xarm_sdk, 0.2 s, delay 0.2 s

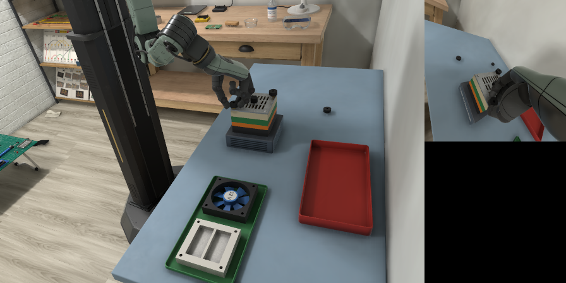R 471 -111 154, 0 0 -100, 72 70 0, 19, tips 19 36 148, 31 75 150, 8 74 150, -13 52 68. Camera 876 -818 623, -46 66 -60, 86 50 -12
arm.set_servo_cartesian([471.1, -110.7, 154.0, 179.7, 0.1, 134.2])
arm.set_gripper_position(140)
arm.move_thumb(19.2, 36.4, 148.5)
arm.move_index(31.3, 74.7, 150.0)
arm.move_middle(8.1, 74.3, 149.7)
arm.move_ring(-13.4, 52.0, 67.8)

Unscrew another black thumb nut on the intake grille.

arm.set_servo_cartesian([470.3, -110.1, 153.9, 180.1, -0.2, 108.2])
arm.set_gripper_position(179)
arm.move_thumb(18.9, 33.4, 148.5)
arm.move_index(31.2, 78.4, 150.1)
arm.move_middle(8.2, 78.1, 149.9)
arm.move_ring(-13.4, 52.1, 67.8)
